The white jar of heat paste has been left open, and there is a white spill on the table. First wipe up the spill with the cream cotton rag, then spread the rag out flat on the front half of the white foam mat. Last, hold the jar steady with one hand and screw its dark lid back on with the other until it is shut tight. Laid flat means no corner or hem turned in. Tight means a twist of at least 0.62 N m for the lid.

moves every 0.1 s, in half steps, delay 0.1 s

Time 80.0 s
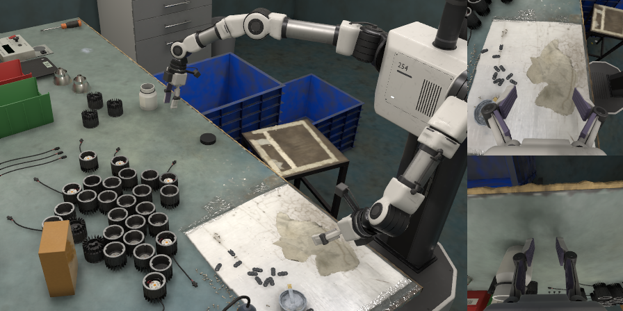C536 R448754680479597485561501421027e529668673 L570728484459574553579500561096e634629488

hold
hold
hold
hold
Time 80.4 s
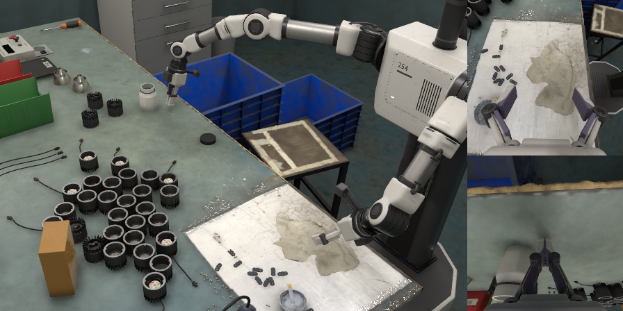C536 R448755680480597485561500421000e529668673 L570728484459574553579500561096e634629488

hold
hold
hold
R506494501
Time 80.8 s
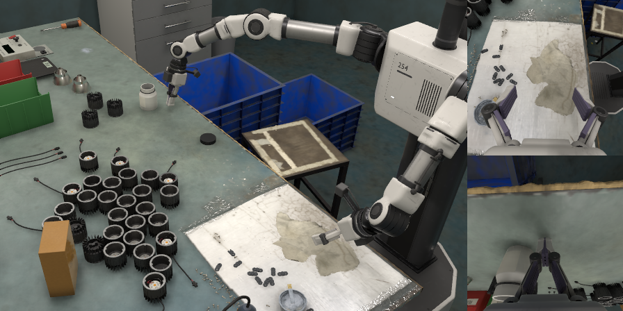C536 R448754680480597485561500421000e529668673 L570728484459574553579500561096e634629488

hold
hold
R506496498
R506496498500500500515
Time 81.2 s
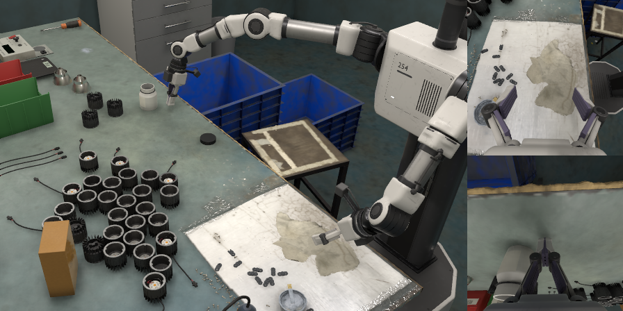C536 R448754680480597485561500421000e529668674 L570728484459574553579500561096e634629488

R507488500498502501500
R508476501498506504540
R511458502496510505540
R514442502496514508540
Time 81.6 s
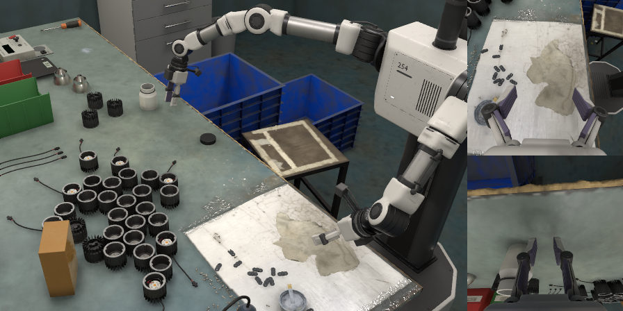C536 R448750681477596484557500418054e531661678 L570728484459574553579500561096e634629488

R511436504494518512534
R500438507492522516527
R484448512490524520500
R471456515488526524500
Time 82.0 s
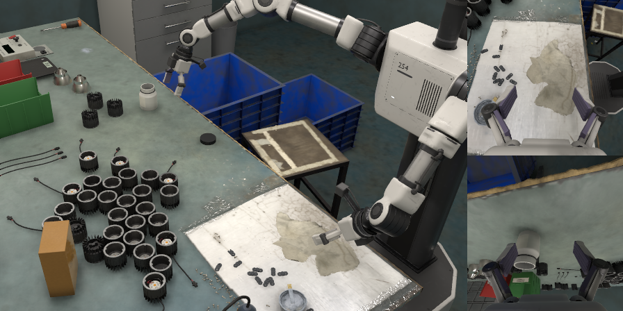C536 R447738682463592483544501410096e538652689 L571728484459574553579500561096e634629488

R465464517487524525500
R465470517489522526500
R474476515493518520500
R484484509495512514500
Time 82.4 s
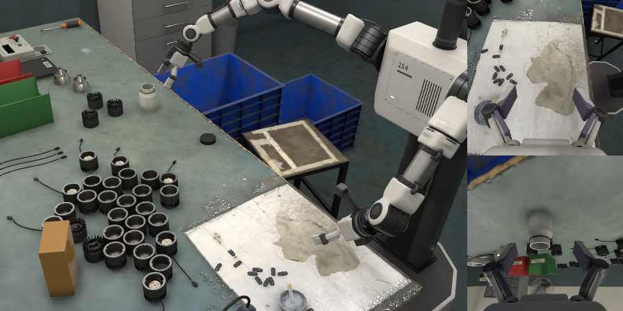C536 R440733686446583484529500404096e540652693 L570728484459574553579500561096e634629488

R495490504498506507500
R502494499
hold
hold
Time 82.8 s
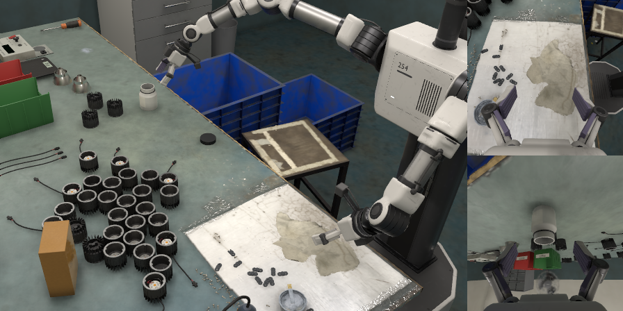C536 R438732686444581485526500404096e540652693 L570728484459574553579500561096e634629488

R502508499500500503500
R495522496498500504500
R484542495498500507500
R473554491498500511500
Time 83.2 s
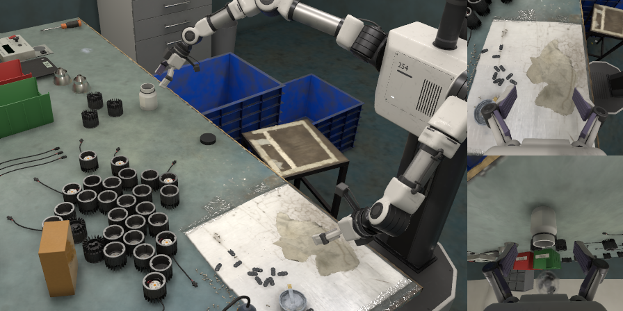C536 R436737686442580484526500404096e537655689 L571728484459575553579500561096e634629488

R467558490497500512500
R464554489498500511500
R467544490499500508500
R472536489499500506500
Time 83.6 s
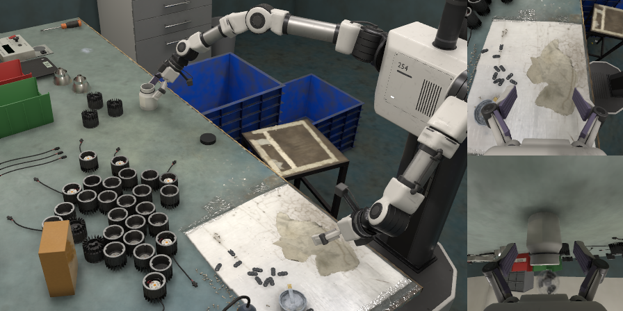C536 R427750684436575483526500404096e530670676 L570728484459575553579500561096e634629488

R478524491
R488516491
R497506492
hold
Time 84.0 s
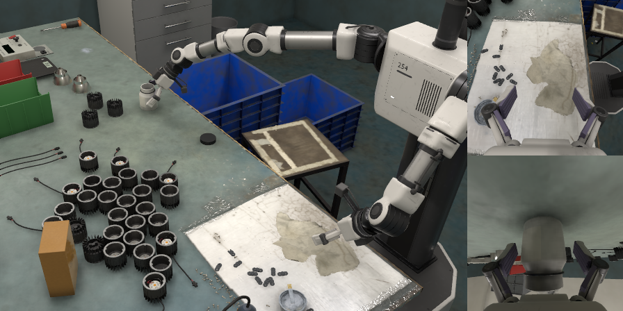C536 R424754682436575482526500404096e529683671 L570728484459575553579500561096e634629488

hold
hold
hold
hold
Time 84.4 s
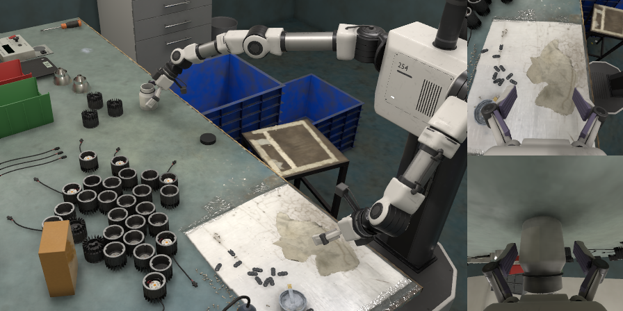C536 R424754682436575482526500404096e529683671 L571728484459574553579500561096e634629488

R506496501500500500460
R507496500500500500460
R507496500500500500460
R506494498498500501460
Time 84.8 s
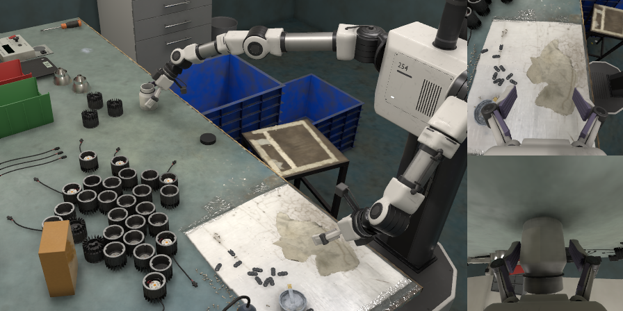C536 R423753683436575482526500404067e529684671 L570728484459574553579500561096e634629488

R506498498500500500460
R506498498501500502490
R506498498501500502490
R506498498500500500490
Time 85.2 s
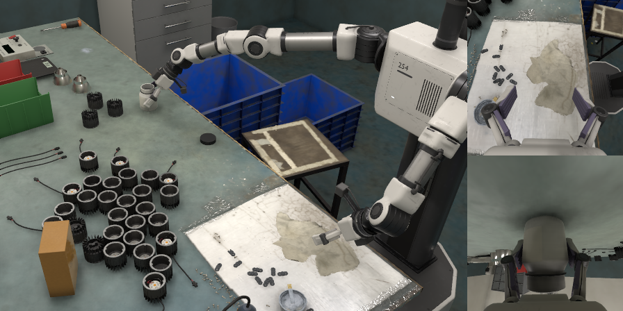C536 R424753683435574483526500404067e529683671 L571728484459574553579500561096e634629488

hold
hold
hold
hold
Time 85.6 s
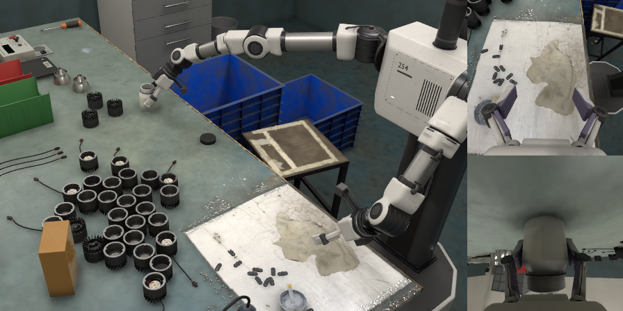C536 R424754683436574482526500404067e529684671 L571728484459574553579500561096e634629488

R508486501 L490498503505500504500
R514474499 L474498509513500510500
R522456489501496502500 L455502519521500517500
R535448471500488500500 L440506530528500524500
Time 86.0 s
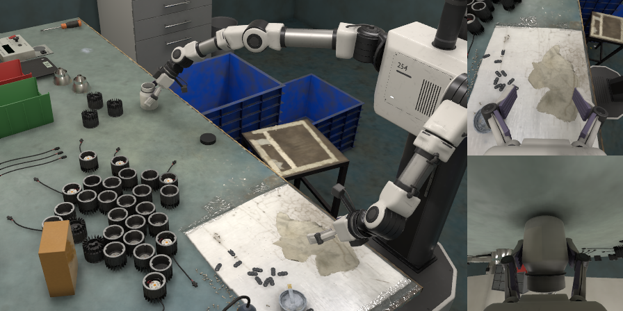C536 R425751682436574482527501404066e529673674 L565729486455567559579500561096e631634488

R552452443500478500500 L434516545533500527500
R563466417499468498500 L434524558533500527500
R568478401499462498500 L438534570532498526500
R569486395499460498500 L443538574532498526500
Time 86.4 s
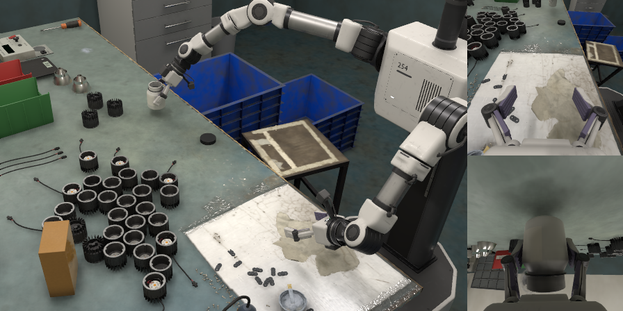C536 R436744667441575470546501411066e533656681 L550734497446544572580499560096e622651490

R572488393498460501500 L449538572529498525500
R572486393498458501500 L454534562527498522500
R572486393499458498500 L468524547521498517500
R573488392499458498500 L481516532514498512500
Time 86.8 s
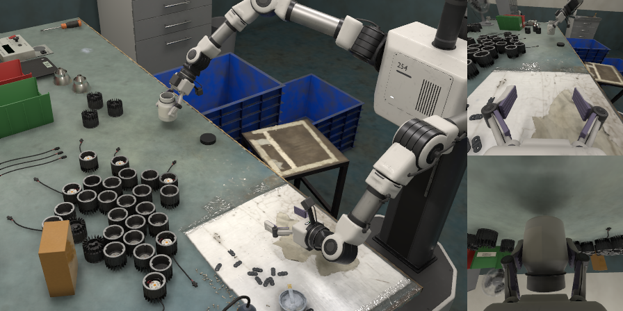C536 R450743644452574454569501428066e535650682 L540741511441522578580499560096e615669496

R572488393499458498500 L494506515
R572488393500458500500 L500502507502498503500
R571488396500460500500
R575488393500460500500 L503498500
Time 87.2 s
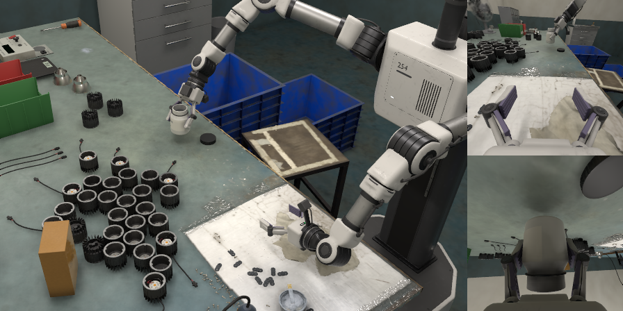C536 R464742621467575442587501451066e533644674 L539742513440518578579500561096e615671497

R573490394499462498500
R571494396499464498500
R573496394499466498500
R571498396498470501500
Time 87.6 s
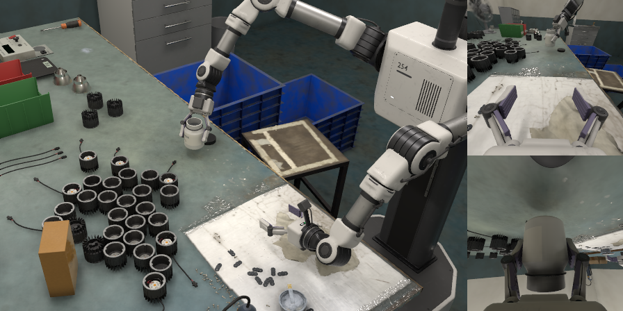C536 R479742599483575436597500475066e531639659 L539742512440518578579500561096e615671497

R573498394498472501500
R574498396500472500500
R574498396499472498500
R574500396499472498500
